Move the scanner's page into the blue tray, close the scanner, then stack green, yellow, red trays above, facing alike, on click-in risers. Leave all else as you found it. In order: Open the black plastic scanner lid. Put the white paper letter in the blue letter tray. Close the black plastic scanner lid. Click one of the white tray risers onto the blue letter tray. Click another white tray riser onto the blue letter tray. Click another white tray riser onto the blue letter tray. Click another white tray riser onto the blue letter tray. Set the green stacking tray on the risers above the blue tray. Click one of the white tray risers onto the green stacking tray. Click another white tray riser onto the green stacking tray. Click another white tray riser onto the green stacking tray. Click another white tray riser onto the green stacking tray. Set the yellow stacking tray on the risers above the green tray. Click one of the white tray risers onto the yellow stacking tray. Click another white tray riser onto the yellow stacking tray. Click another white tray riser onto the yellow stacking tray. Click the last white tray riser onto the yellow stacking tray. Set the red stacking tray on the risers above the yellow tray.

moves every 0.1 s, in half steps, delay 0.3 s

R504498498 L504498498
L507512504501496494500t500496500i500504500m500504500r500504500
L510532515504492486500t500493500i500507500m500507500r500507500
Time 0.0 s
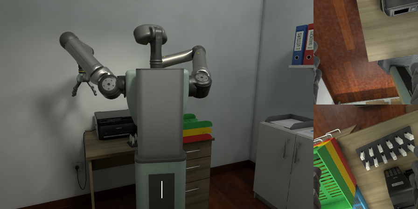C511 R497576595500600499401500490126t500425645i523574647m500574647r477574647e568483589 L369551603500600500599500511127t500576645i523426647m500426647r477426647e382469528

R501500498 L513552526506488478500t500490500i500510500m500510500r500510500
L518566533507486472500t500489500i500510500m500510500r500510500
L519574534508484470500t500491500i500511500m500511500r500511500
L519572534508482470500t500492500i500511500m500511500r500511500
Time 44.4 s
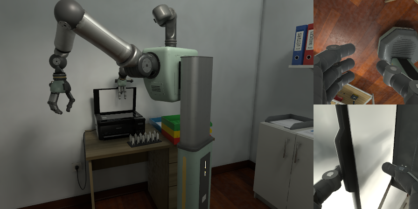C511 R420556679473574561529567432050t500463645i523602629m500531647r477599632e506479649 L383555489500600500562500579031t500525645i523477646m500476647r477477646e427458433

R532570437497500498500t500499501i500504496m500509503r500505495e466510478
R529576443495500497500i500506495r500507494e466526483
R524582451m500515504e466542487
R519586460496500500500m500508502
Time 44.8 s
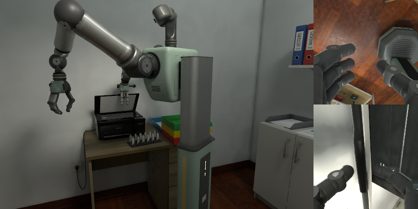C511 R427566662473574562529567432021t500476642i523597634m500515642r477595635e503475645 L383555489500600500562500579031t500525645i523477646m500476647r477477646e427459433

R516586468t500498501m500504501
R514580476
R511564481m500499500
R508550486498500499500m500498499
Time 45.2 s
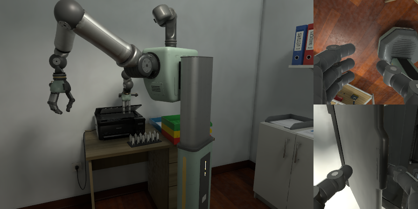C511 R432584651474576560530565430041t500471644i523603629m500530647r477602630e496483642 L383555489500600500562500578031t500525645i523477646m500476647r477477646e427458434

R508534486497500498500m500497499e496532500
R509522484494500499500m500497499
R511512481490500497500m500497500
R513504478487500495500m500498500
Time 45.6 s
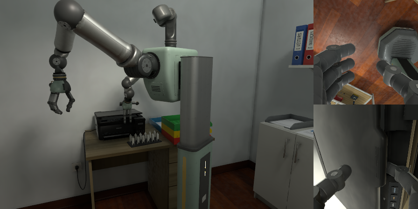C511 R434599647475577559530564429044t500470645i523603629m500532648r477602630e491493640 L383555489500600500562500578031t500525645i523477646m500476647r477477646e427458433

R514504480485500494500
R511506485485500494500
R506512490489500496500
R504518493492500498500
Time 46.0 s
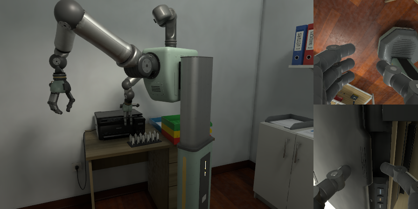C511 R435602642477581554532559425041t500470645i523603629m500529647r477602630e492496641 L383555489500600500562500578031t500525645i523477646m500476647r477477646e427459433

R505522496
R504526498497500498500t500503500
R502522501t500504500
Rt500504500
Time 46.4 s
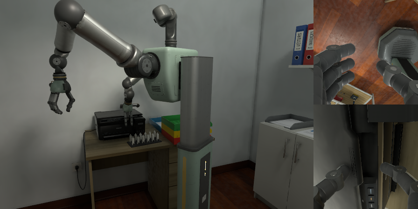C511 R436604640480586548533552421042t500469645i523603629m500528647r477602630e494497643 L383555489500600500562500578031t500525645i523477646m500476647r477477646e427459434

Rt500505500
Rt500506500
R503508502t500502500m500498500
R506486494t500501500m500494500
